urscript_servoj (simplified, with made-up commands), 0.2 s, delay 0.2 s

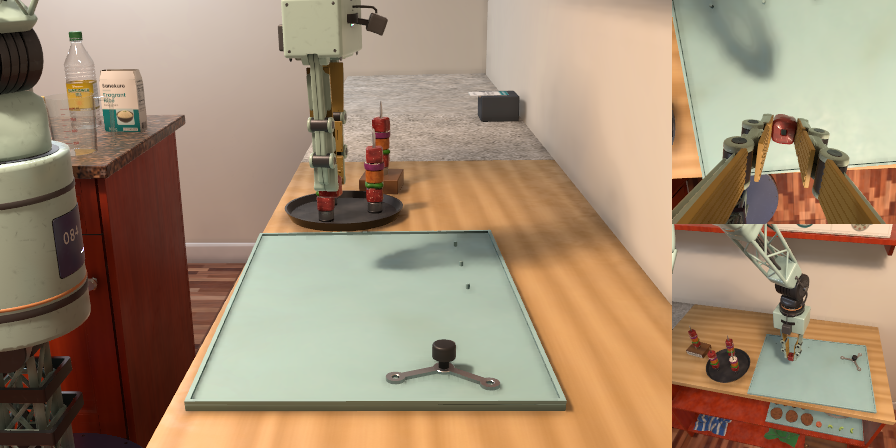R joints 26 31 111 -1 37 -13, 662 -312 1042, 1 -2 -100, -20 -98 1, 29. Torso joints 159. Base. Camera 744 -1412 1308, -7 95 -30, 100 6 -3
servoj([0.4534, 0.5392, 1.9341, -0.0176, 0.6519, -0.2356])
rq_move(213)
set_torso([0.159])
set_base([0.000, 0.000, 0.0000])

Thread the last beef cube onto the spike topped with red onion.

servoj([0.3328, 0.4664, 2.0095, 0.0037, 0.6679, -0.2036])
rq_move(217)
set_base([0.000, 0.000, 0.0001])
